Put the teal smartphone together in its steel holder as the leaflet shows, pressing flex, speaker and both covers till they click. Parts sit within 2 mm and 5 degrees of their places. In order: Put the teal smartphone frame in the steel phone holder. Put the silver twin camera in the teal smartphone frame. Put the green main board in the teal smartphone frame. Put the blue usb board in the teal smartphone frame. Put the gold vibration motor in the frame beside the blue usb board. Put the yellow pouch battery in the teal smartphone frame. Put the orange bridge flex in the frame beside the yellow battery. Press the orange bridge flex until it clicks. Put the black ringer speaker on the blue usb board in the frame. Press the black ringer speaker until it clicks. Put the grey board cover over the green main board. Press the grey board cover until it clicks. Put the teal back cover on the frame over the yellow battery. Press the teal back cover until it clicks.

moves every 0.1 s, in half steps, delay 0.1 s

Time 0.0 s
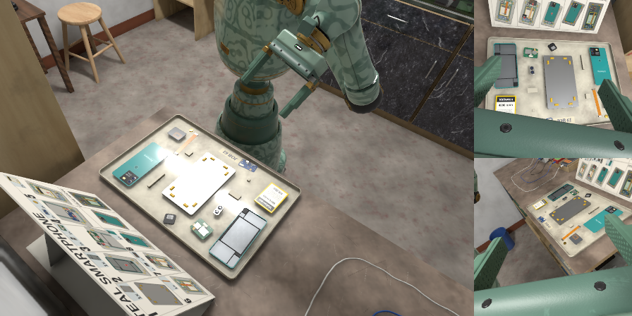C551 R437603488543529415410510457110e430637585 L516608378437566458440493580110e589632414

hold
R501494501e497488508 L501494501e510488502
R501480501e493462522 L501480501e524466505
R501464501e492436529 L501464501e534444507
R503452503499500501500e493426528 L504452502e532432506
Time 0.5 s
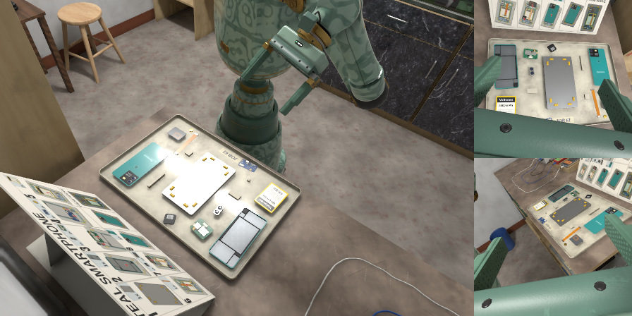C551 R437600488543529415410510457110e429633587 L516605378437566458440493580110e591629414

R501444501e493424522 L503444500e528426501
R500446500e494428517 L500446500e521432499
R500456500e499438514 L499454501e517442501
R499460501e501442513 L499460501e514448503
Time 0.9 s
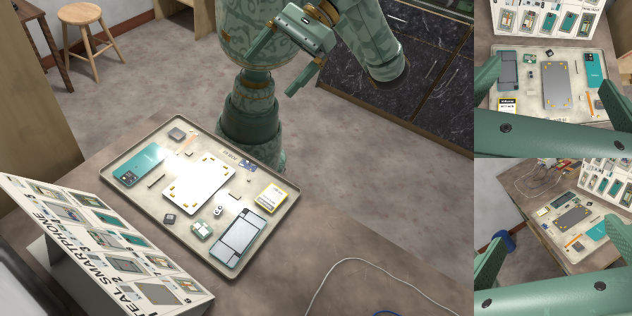C551 R437588488543529415410509457110e427617591 L517594378438566458440494580110e597613414

R499460501e501442513 L500460500e514450503
R500466500e502446514 L500466500e514454506
R500478500e504454513 L500478500e512464510
R499492501e501474510 Le510482507
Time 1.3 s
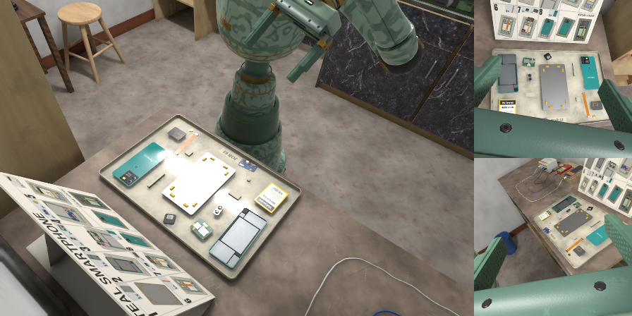C551 R437581488544529415410509457110e428604594 L517586378438566458440494580110e600602414

hold
hold
hold
hold
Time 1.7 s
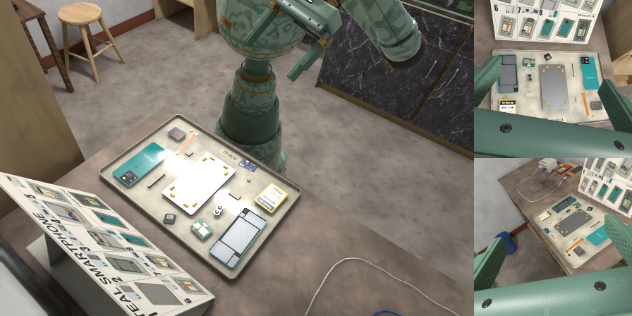C551 R436581488543529415410509457110e428601596 L516586378438566458440494580110e601600415

hold
L494500503
L483500505501502501500
L470502506503504503500
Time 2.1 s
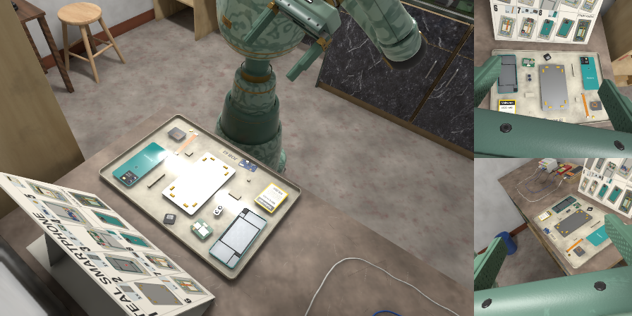C551 R437580488543529415410509457110e428601596 L516586378437566458440493580110e601599415

R500500500501500499500 L460504510504506502500
L448504515504508502500e478484474
L437506520506508503500e474482469
L431510523506508503500e472474466
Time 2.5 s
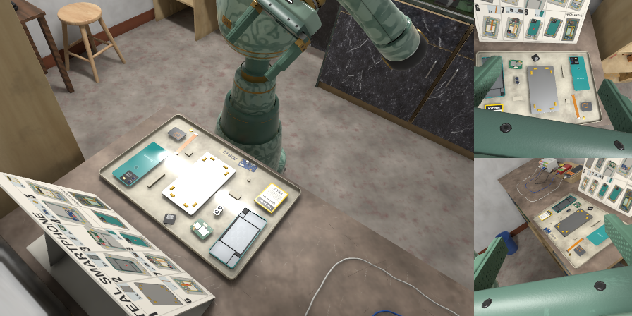C551 R437580488544529415410510457110e428601596 L505587381434566463444490582110e598596411

L430516527504510502500e472468466
L429520530504510502500e473462468
L431526531504508499500e469456466
L436532531503508497500e467450468
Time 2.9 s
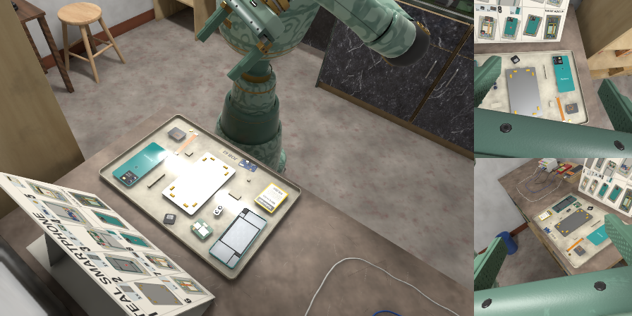C551 R436580488544529415410510457110e428601596 L490591386432567470450487585110e592589403

L445538529503506497500e474446472
L457544524503504494500e475442476
L471548516502502493500e478438482
L486552505499500493500e485436489
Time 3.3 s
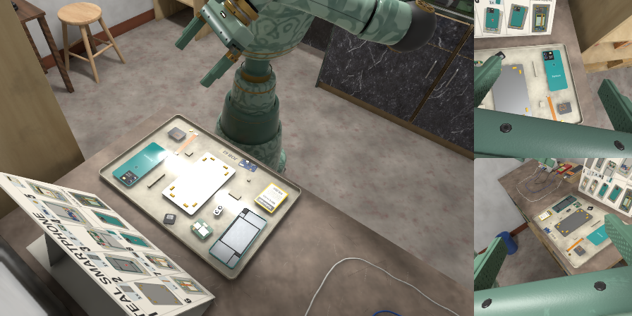C551 R436580488544529415410510457110e428601595 L478600391434571474452487587110e586576396

L502556496499498490500e488438492
Re500502500 L516556485499496490500e493434498
L529554476499492490500e498434504
L544546465498490491500e507432510
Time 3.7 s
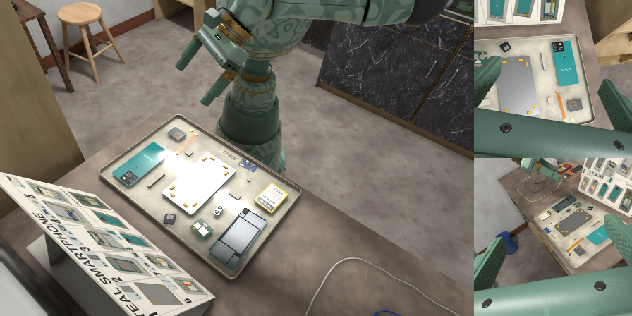C551 R436581488544529415410510457110e428601596 L479612389440575472449491586110e583562395

L554542461499488490500e505430514
L563534459499488490500e508440517
L568530459498488491500e510446520
L568522459498486491500
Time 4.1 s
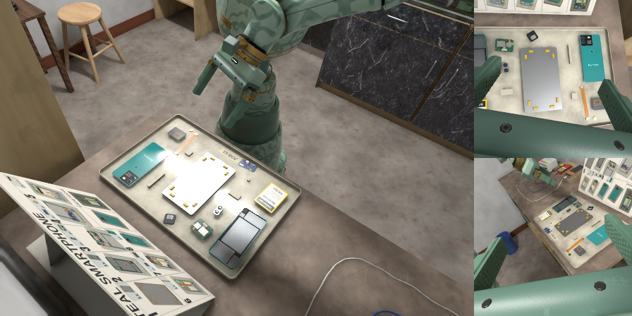C551 R436580488544529415410510457110e428601595 L491621381448578466442496581110e585548398

L568518465499486493500
L562512470500488494500
L555508474500490494500
L545506481500490497500
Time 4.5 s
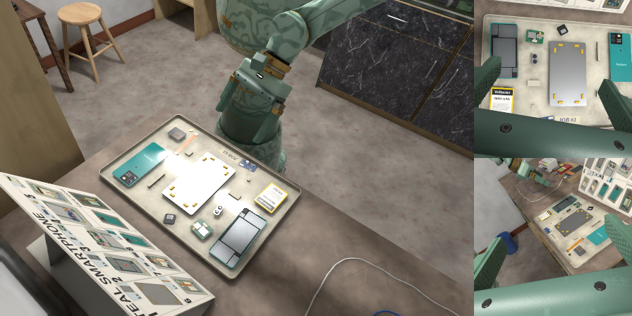C551 R436581488544529415410510457110e428601595 L505625374455580462434499575110e587538402

L532504487
L519502494499496499500
L509500498
hold
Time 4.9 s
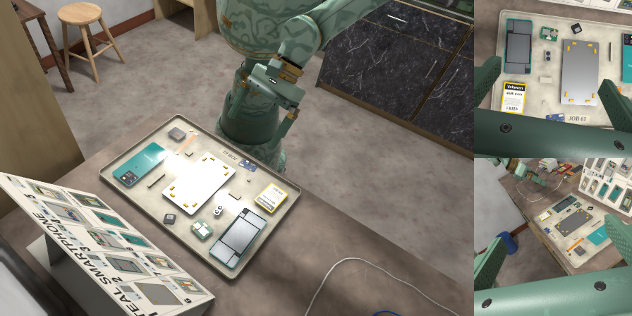C551 R437580488544529415410510457110e428601595 L511626371457581459431500572110e589535405

hold
L498508491501500499469
L495518477
L493532463501498499500
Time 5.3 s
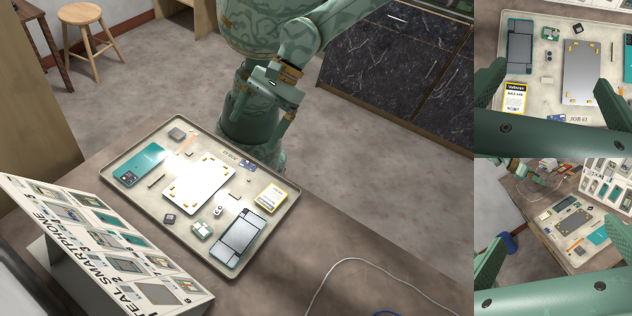C551 R437580488544529415410510457110e428601595 L511627370458581460431500572083e589535404

L492544453501496499500
L490558442500494497500
L487566436500494497500
L487570436502492496500
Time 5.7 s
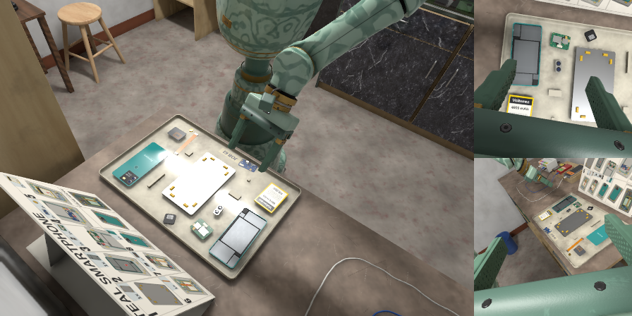C551 R436580488544529415410510457110e428601595 L509638358460582459429500570079e585545398

L488572437503490497500
L490576439503490497500
L491580443502490496500e488644508
L491584451502490496500
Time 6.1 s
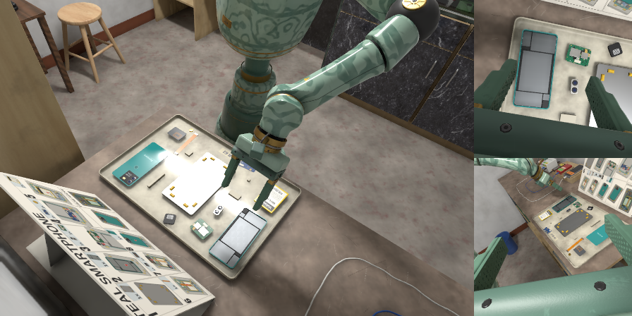C551 R437581488544529415410510457110e428601595 L507654345465585459424500565079e584572395

L488584457502492496500
L491578470501494499500
L494566481500496500500
L499548490499498499500
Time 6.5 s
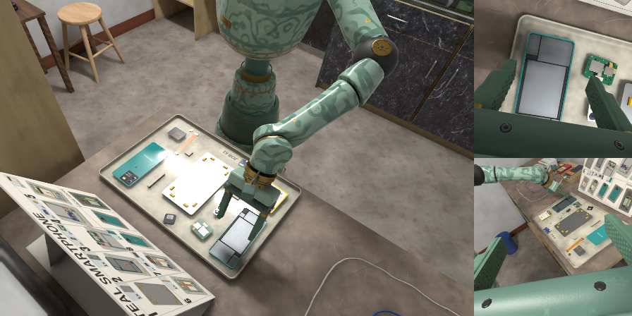C551 R436581488544529415410510457110e428601595 L505672337469586460421500561079e577595398

L499530496
L499514499
hold
hold
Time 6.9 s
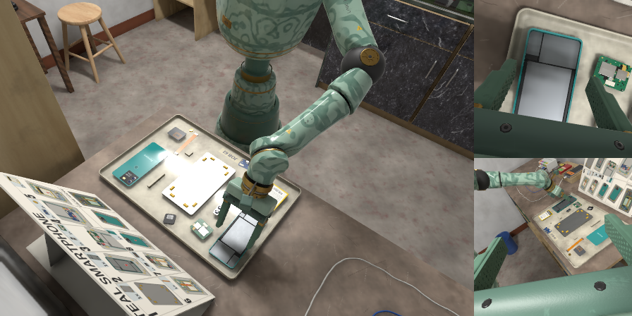C551 R436581488544529415410510457110e428601595 L505678336470586459420501560079e573601400

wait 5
L501498499
hold
hold
hold
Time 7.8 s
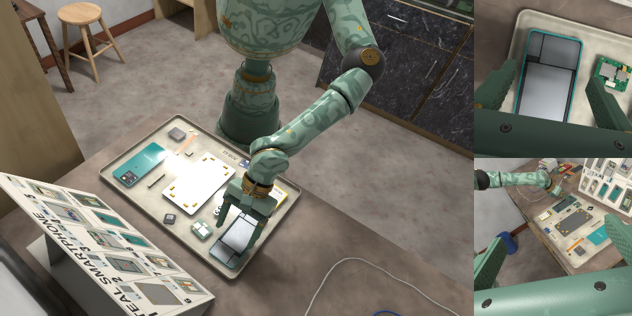C551 R436581488544529415410510457110e428601595 L505678335470586459420501560079e573601400

L501514501499500501500
L504530502499498501500
L504534502499498501500
L501524501
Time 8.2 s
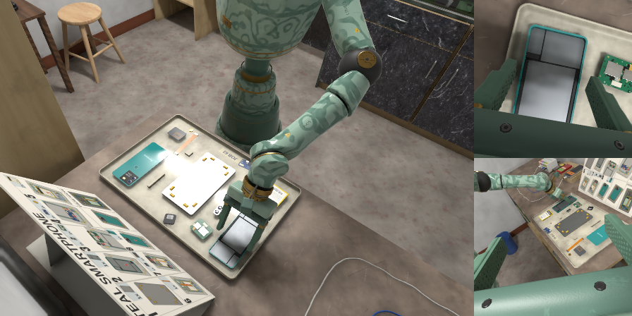C551 R436581488544529415410510457110e428601595 L505682336470586458420501560079e572603400

L501516501
L500508500
L500504500
hold
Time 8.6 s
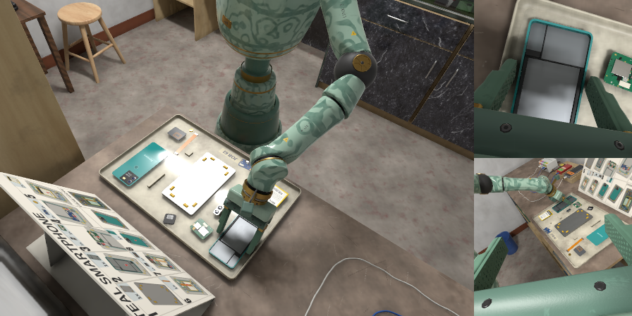C551 R436580488544529415410510457110e428601595 L505685336470586458420501560079e571605401

hold
hold
L500498500
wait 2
L500498500500500500460
L500498500500500500460
L501500501500500500460
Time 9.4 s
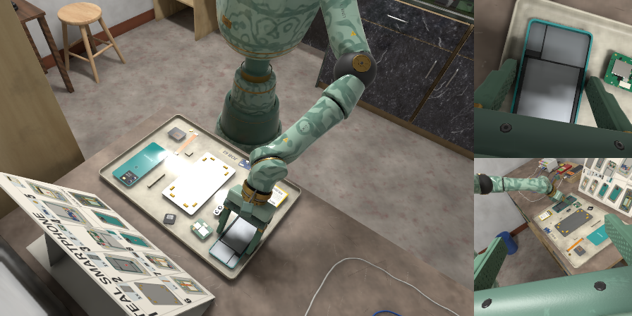C551 R436581488544529415410510457110e428601595 L505686336470586458420501560074e570606402

L501500501500500500490
L501496501500500500490
L500486500500500500490
L497470503
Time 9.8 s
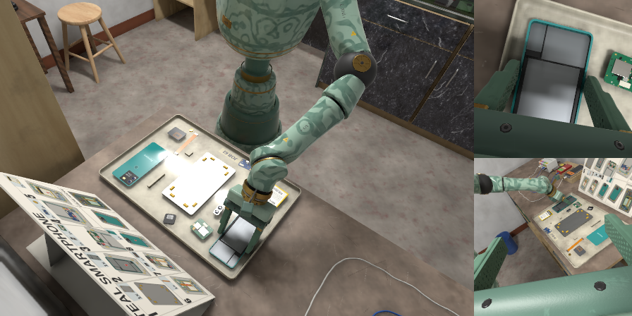C551 R436581488544529415410510457110e428601595 L506685336470586458420501560073e571605402

L489460521
R501498501 L476456541500502500500
L461462564
L450474579501502501500
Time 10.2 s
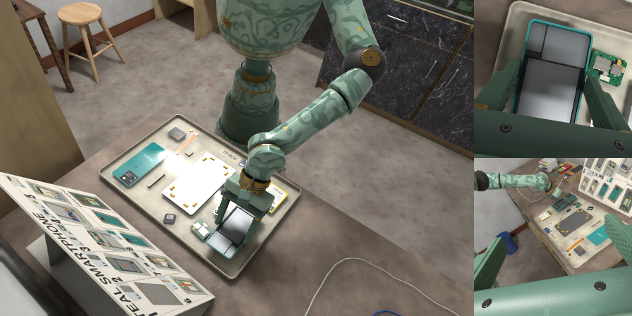C551 R437580488544529415410510457110e428601595 L503678340470585458420501560073e574601400

L444486587501504501500
L444494587e488532514
L444502587e479544519
L447508584500502500500e474546522
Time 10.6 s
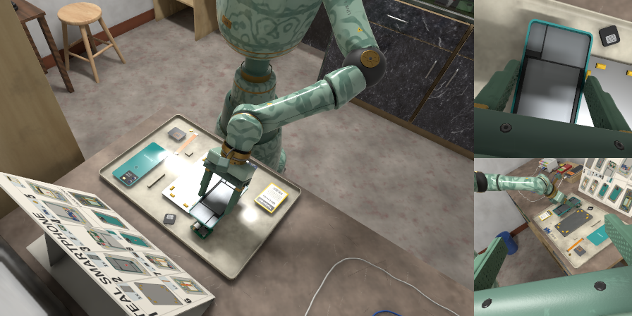C551 R437580488544529415410510457110e428601595 L491674357468585458421501561073e574604401

L453514573500504500500
L462522559
L477524540
L488522522
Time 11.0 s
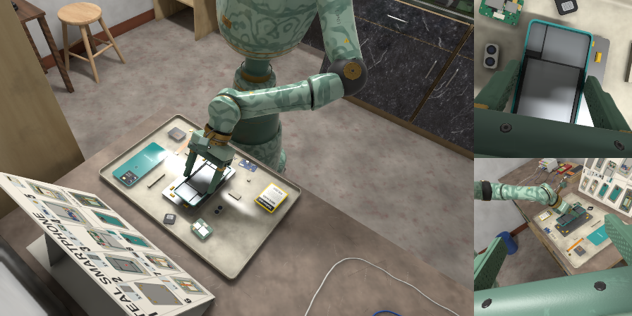C551 R437580488544529415410510457110e428601595 L481677373468585459422501563073e568613406

L495514510
hold
hold
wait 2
L501504499
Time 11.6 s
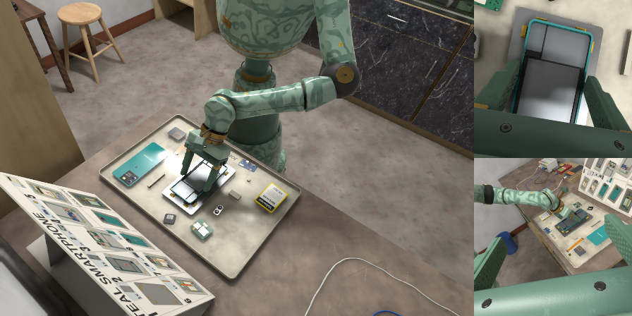C551 R437580488544529415410510457110e428601595 L479681376468585459422501563073e566616408

L500508497
L500508500
L499506501
hold
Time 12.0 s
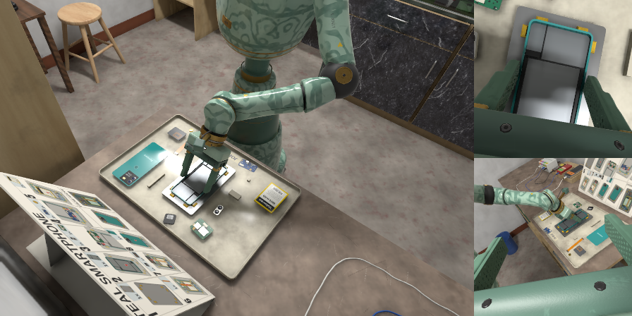C551 R436580488544529415410510457110e428601595 L479682376468585459422501563073e566616408

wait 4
L500500500500500500510
L500500500500500500508
hold
hold
hold
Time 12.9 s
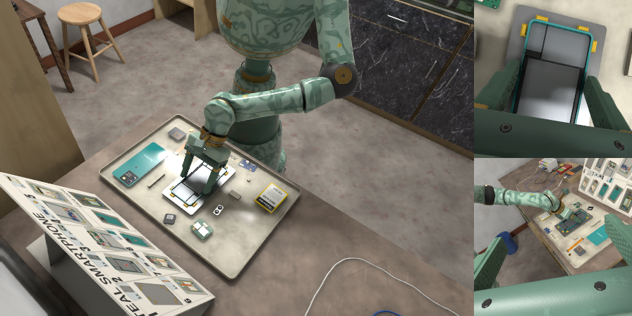C551 R437580488544529415410510457110e428601595 L479683376468585459422501563073e566617408

hold
L501492501
L501482501
L501480501
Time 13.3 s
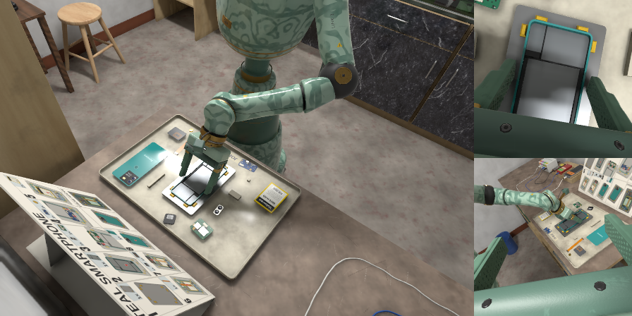C551 R437580488544529415410510457110e428601595 L479682376468585459422501563081e566616408

L500488500
hold
hold
hold
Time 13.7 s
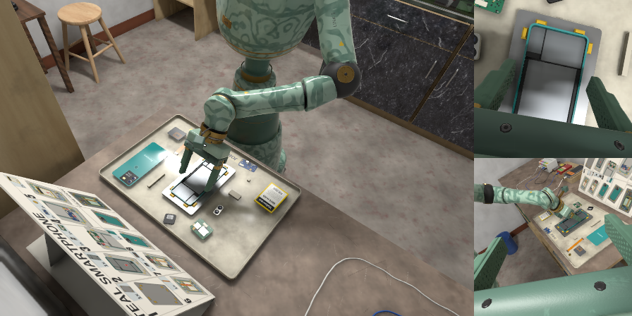C551 R437580488544529415410510457110e428601595 L479680376468585459422501563081e566615407

L501486499500500500460
L504474496500498500460
L515472481501496501461
L531478460501496501500
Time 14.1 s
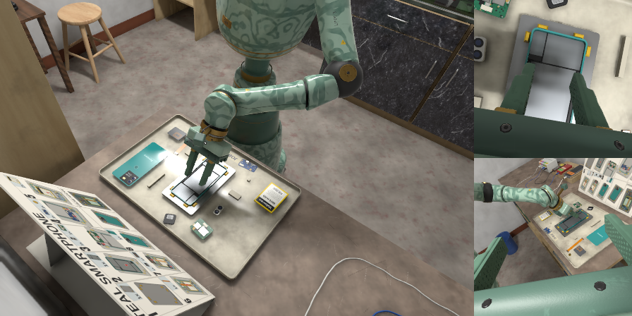C551 R437580488544529415410510457110e428601595 L480676375468585459422500562027e567614406

L545488442500494500500
L552496433499492501500
L548504437499492501500
L539508451500494500500e516488496
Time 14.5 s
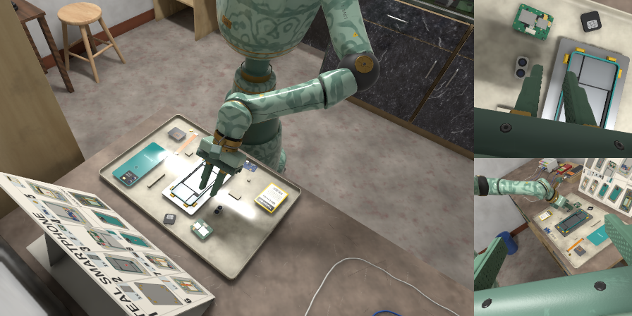C551 R437580488544529415410510457110e428601595 L489674362469585457419500558024e573607403

L528512466500496500500
L516512479
L507508490500498500500
hold
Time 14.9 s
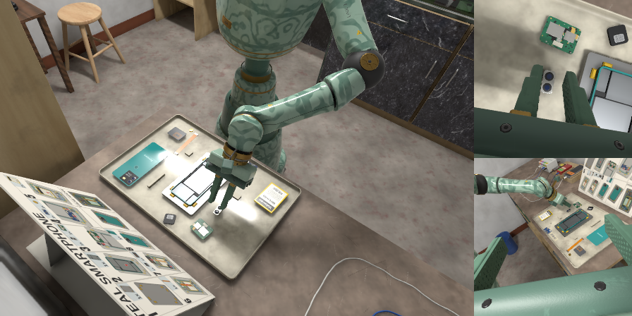C551 R437580488544529415410510457110e428601595 L495677356470585457417500556024e575605402

hold
hold
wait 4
L500516503
L500530503497500500500
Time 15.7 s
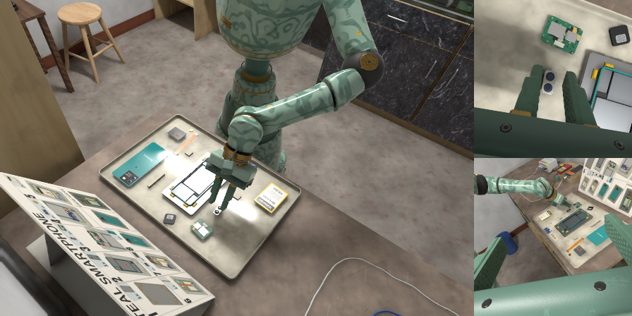C551 R437580488544529415410510457110e428601595 L495677356471585456417500556024e575605402

L500530500
L501524499
L500516500
L501508501
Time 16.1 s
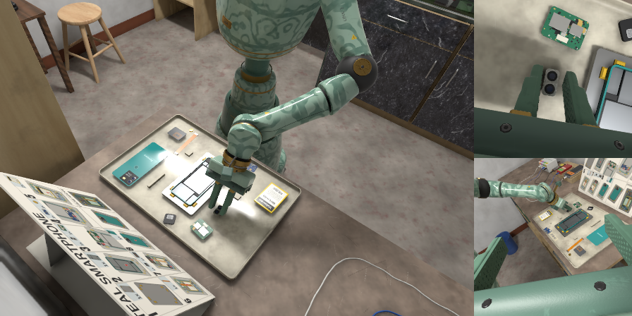C551 R437580488544529415410510457110e428601595 L495684356471585456417500556024e573609404

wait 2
L500500500
hold
L500500500500500500476
hold
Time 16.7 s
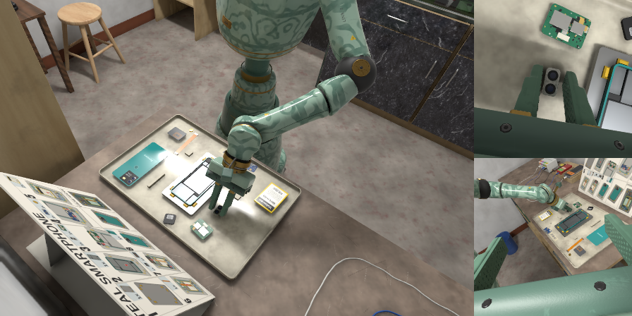C551 R437580488544529415410510457110e428601595 L495684356471585456417500556024e573610405

hold
hold
L500496500
L500486500
L499476501
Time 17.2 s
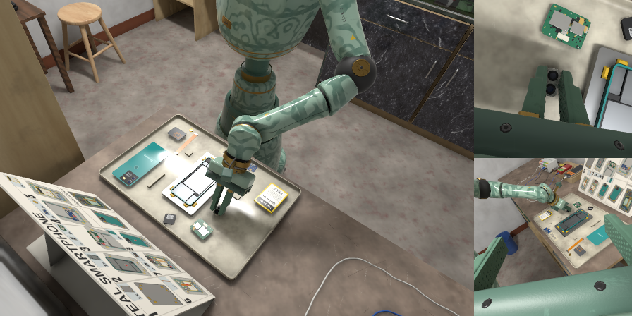C551 R437580488544529415410510457110e428601595 L495684356471585456417500556015e573610405

L487464507501502499500
L473460512503506497500
L451468521506508495500
L435484527506510495500
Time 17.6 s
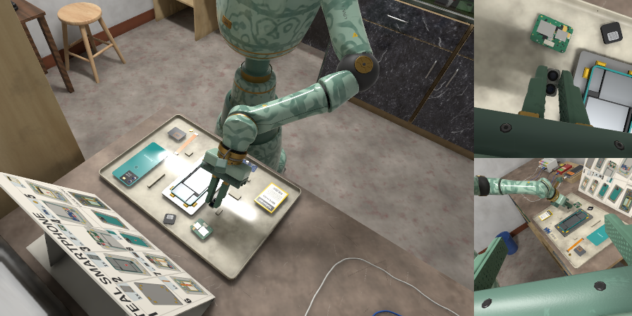C551 R437580488544529415410510457110e428601595 L490677358471586457418501558015e573607403

L435502527507510496500
L450514522506508497500
L470520514
L486518508501502499500
